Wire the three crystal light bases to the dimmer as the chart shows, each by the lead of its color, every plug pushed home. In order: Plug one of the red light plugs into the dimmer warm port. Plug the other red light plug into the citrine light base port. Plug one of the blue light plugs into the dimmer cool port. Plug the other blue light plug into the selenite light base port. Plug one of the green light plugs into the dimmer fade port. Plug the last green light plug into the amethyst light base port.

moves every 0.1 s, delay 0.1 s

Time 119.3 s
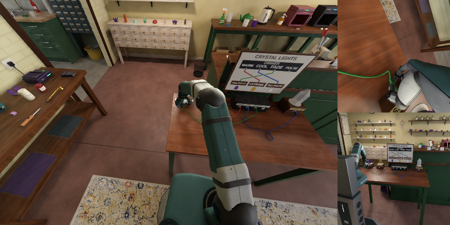C552 R535680412556577529419558503002t518534607i520557608m507545563e540579324

Rt501504498i500496497
Ri501496498m500500501
Rt500504498
R500500501498501500500
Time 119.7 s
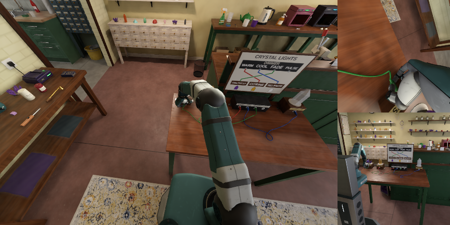C552 R535680412556577530419558503002t519534607i519557608m507545563e540578324

R500500504496502500500
R501500505496501500500
R501501504
R501501504
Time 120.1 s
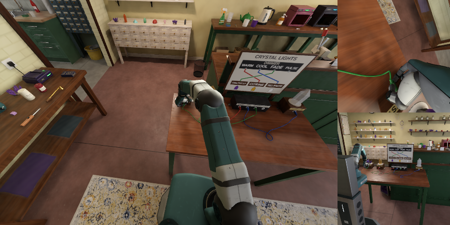C552 R535680413557578525419558502002t518534607i519557608m507545564e540582325

R501501504500500500500
hold
R500501502i501495497
Rt500505498i501494497
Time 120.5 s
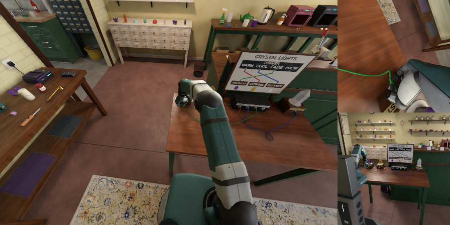C552 R535680415557578525419559502002t519534606i519557608m507545564e540583326

Rt500506497m500500499
Rt500507497i501493497
R501501502t501512494i502489494m499500500
R501501503t501517491i503484490m500500501
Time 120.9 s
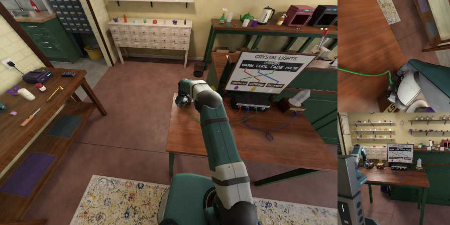C552 R535680415557578525419559502002t519534606i519557608m507545563e540583326

R501501505t501517490
R501501505m500500499
R501500506t501518490m500500499
R502499507
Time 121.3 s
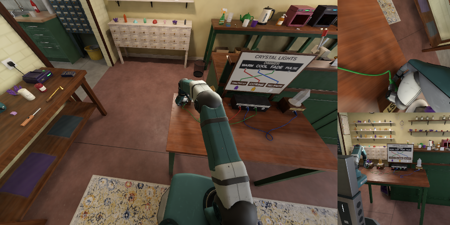C552 R535680416557578525419559502001t519535606i519557608m506545563e541585327

R502499508
R501499507
R501499506
hold
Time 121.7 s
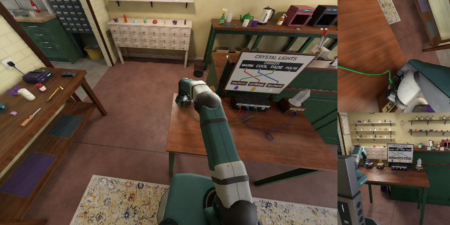C552 R536680417557578525419559501000t520535606i519557608m506545563e541586328

hold
R500499503
R500499501
R500499498
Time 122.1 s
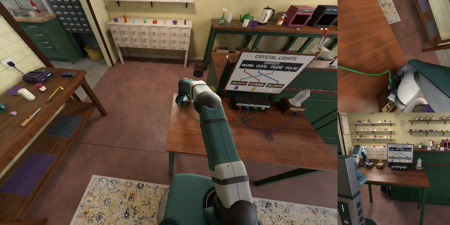C552 R535680417557578525419559502000t520536606i518557608m506545563e541586327

R500499496t500516491i504483489
hold
hold
hold
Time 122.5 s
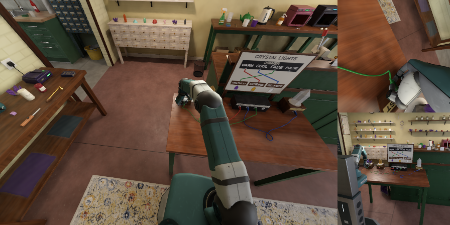C552 R536680416557578525419559502000t518536607i518557609m506545563e541584326

R500500500t500508495i502490494
R501501501t500500499i500499500
Rt500498500i500502500
R500501500t500496501i499504500
R497498497t499491500i499511499m500499503
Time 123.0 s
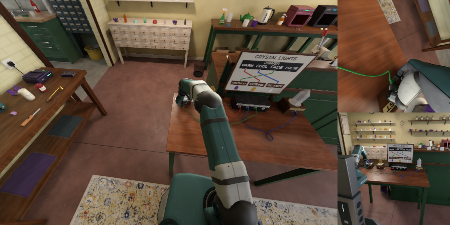C552 R536680416557578525419559502003t518534606i518559609m506545563e541585327

R494493492500499500500t499491500i499511498m500499506
R494489484t499495500i499506499
R495487476500498500500m500500506
R497486470t500501500i500498500m500500506
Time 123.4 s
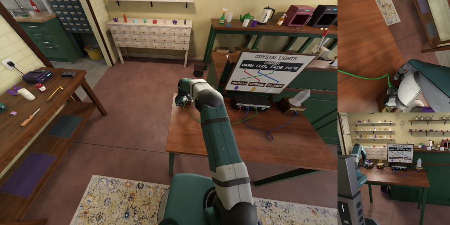C552 R534676411557578526419558501016t517526607i517569608m506544568e540576322

R499486466499499500500
R499487468499499500500
R499489472
R500492477m500500501
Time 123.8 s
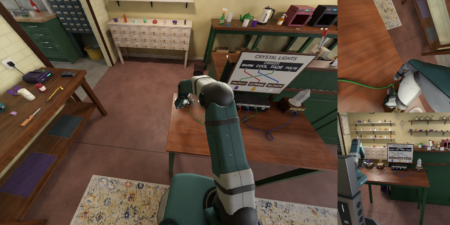C552 R533670398556578528419558499014t517526607i517567608m506544574e540562313

R500494483499499500500
R500497491
hold
hold
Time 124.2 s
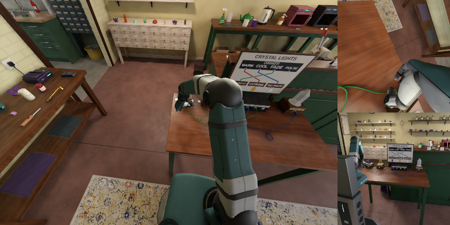C552 R533667391556578528419559498014t517527607i517567608m506543574e540559310

hold
hold
hold
hold
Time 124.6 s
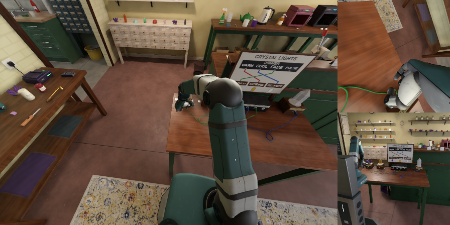C552 R533667391556578528419559498014t517527607i517567608m506543574e540559310

hold
hold
hold
hold
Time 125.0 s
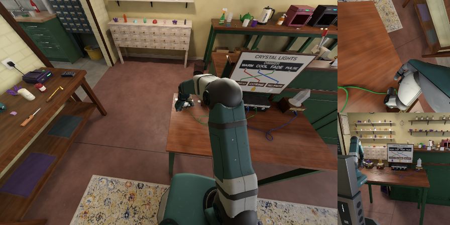C552 R533667391556578528419559498014t517527607i517567608m506543574e540559310

hold
hold
hold
hold
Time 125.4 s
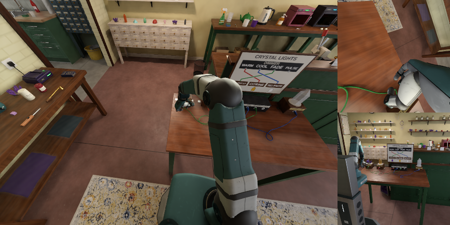C552 R533667391556578528419559498014t517527607i517567608m506543574e540559310

done
